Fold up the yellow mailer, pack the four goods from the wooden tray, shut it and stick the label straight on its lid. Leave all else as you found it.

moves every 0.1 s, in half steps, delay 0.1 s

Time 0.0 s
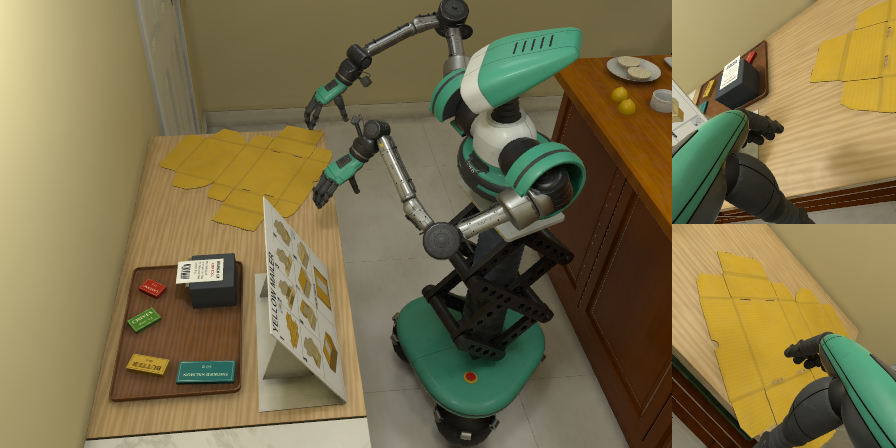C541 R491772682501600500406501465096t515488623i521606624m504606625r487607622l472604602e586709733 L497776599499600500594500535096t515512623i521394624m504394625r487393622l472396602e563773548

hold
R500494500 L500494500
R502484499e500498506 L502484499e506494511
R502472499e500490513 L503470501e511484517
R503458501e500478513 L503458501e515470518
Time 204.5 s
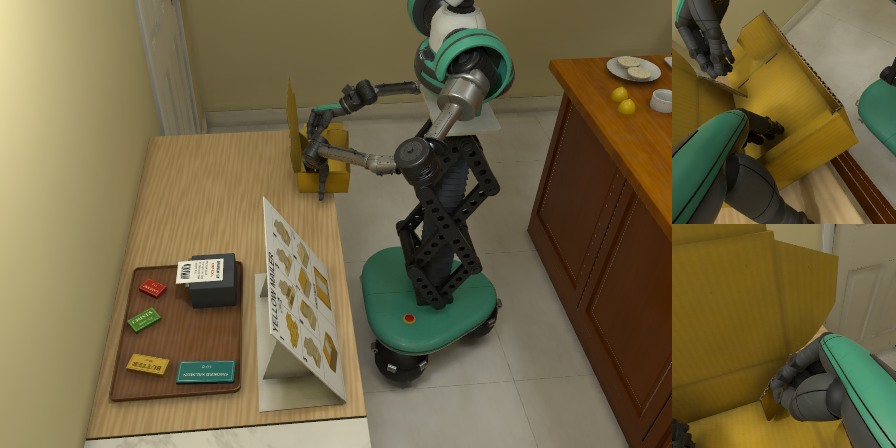C541 R480789689461574446416495554000t515546623i521554625m503550625r487551622l473553609e588769750 L485803644499600494501494400096t515512623i521396625m504394625r487393621l472396602e546730573

R513436471509506511500t501506497i499495498m501499499r500502500l500502500e478504496
R506436456516510520500t501499500i499497499m500502500r500503500l500503500e456508496
R508460477522512520500t500488501i500505500m500509501r500508499l500508500e472504501
R515486511522510518500t500493501i500501500m500504500r500503500l500503500e505496513
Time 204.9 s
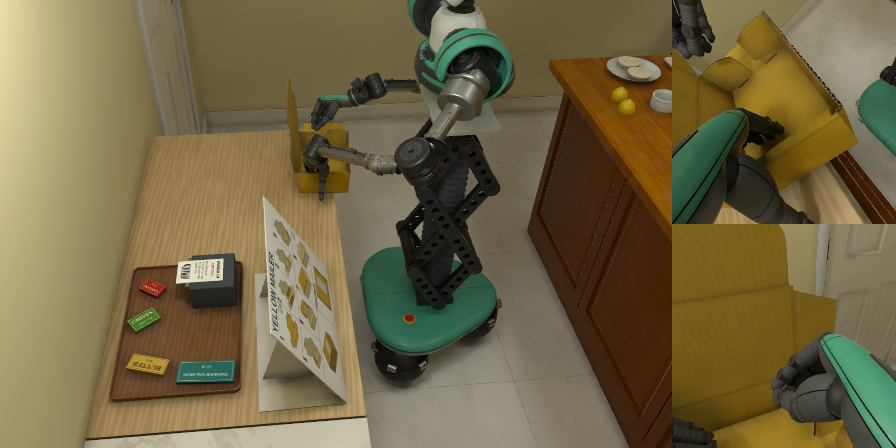C541 R483776683451574454420482557000t515544623i521554625m504551625r487553622l473555609e585770749 L486803644499600494501494400096t515512623i521396625m504394625r487393621l472396602e546731573

R523514550521508516500t500490501i500506500m500508500r500507500l500507500e532486541 Lm500502502
R529534579521508514500t500497500i500501500m500502500r500502500l500502500e544476566
R529540593521510512500t500493500i500507500m500508500r500507500l500508500e545468575
R529542595521510512500t500498500i500502500m500502500r500502500l500502500e541462572
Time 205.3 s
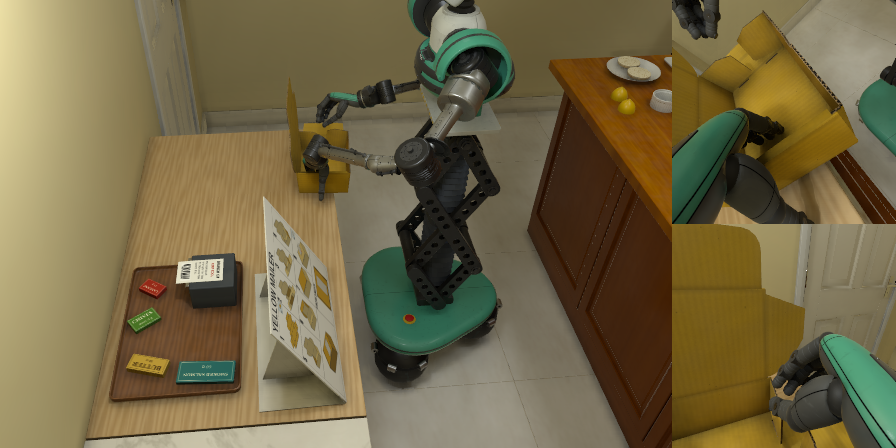C541 R488779696440574470427464558009t515535624i521559625m504559625r487559621l473561609e589767757 L485803644499600494501494400096t515512623i521396625m504393625r487393621l472396602e546730573

R530544591521508512500t500493500i500507500m500507500r500507500l500507500e538458568
R530544585523506512500t500498500i500502500m500502500r500502500l500502500e532456563
R540548568523496510500t500493500i500507500m500507500r500507500l500507500
R552554549523486508500t500498500i500502500m500502500r500502500l500501500
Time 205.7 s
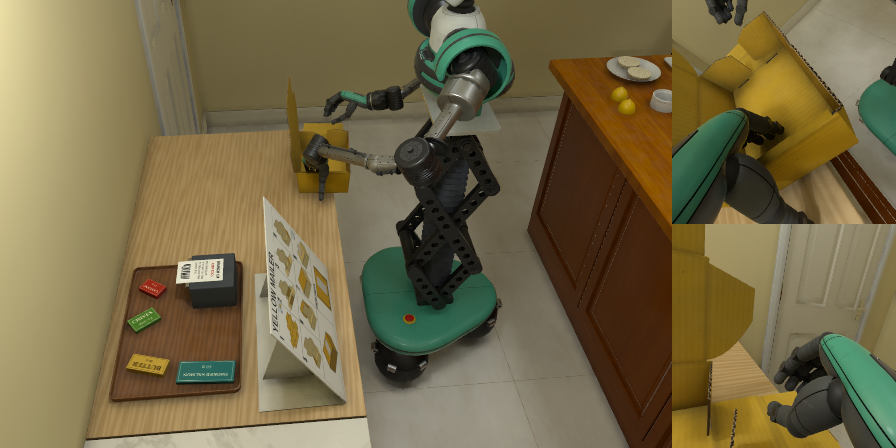C541 R494788715432572484434449555020t515530624i521564625m504565625r487565622l473567609e597758772 L485803644499600494501494400096t515512623i521396625m504393625r487393621l472396602e546730573

R559558534523478508500t500493500i500507500m500506500r500506500l500506500
R562560524524474506500t501498500i500501500m500501500r500501500l500502500
R562560520524472506500t501493500i500506500m500506500r500506500l500507500
R562560520524472506500t500498500i500501500m500502500r500502500l500502500
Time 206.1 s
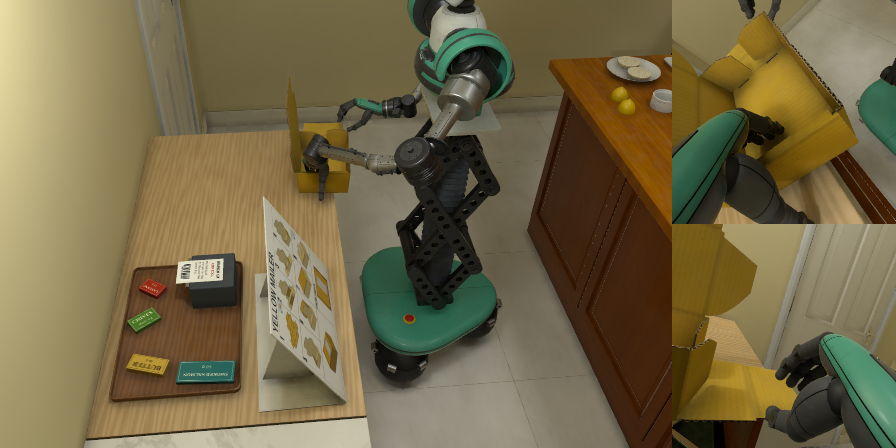C541 R507800722431570485429437533030t515525624i521569625m504569625r487570622l473572609e600748785 L485803644499600494501494400096t515512623i521396625m504394625r487393621l472396602e546730573

R558560522523472508500t500493500i500507500m501507500r500507500l500507500 Lm499502501
R548558523521472510500t500498500i500502500m501502500r500502500l500501500
R522554518516476518500t500493500i500507500m500507500r500507500l500506500
R500552516512478525500t500498500i500501500m500501500r500501500l500501500
